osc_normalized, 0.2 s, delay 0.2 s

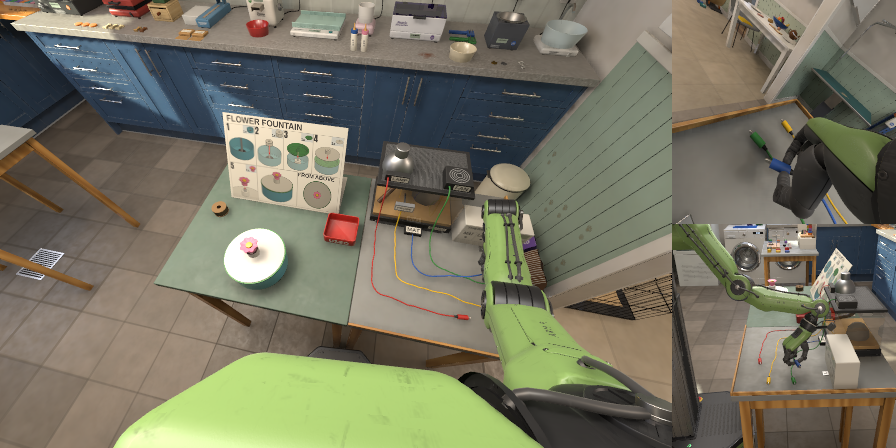R 432 -421 32, 2 3 -100, -94 -33 -3, 3, tips 17 33 107, 18 58 108, 6 44 67, -10 41 59. Base. Camera 119 6 744, 54 5 -84, 10 -100 0

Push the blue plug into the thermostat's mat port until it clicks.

[0.009, 0.074, 0.042, 0.010, -0.121, 0.269, 1.00, 0.004, 0.009, -0.004, 0.004, -0.008, -0.001, 0.000, 0.000, -0.007, 0.000, 0.000, 0.000, 0.000, 0.000, 0.000]
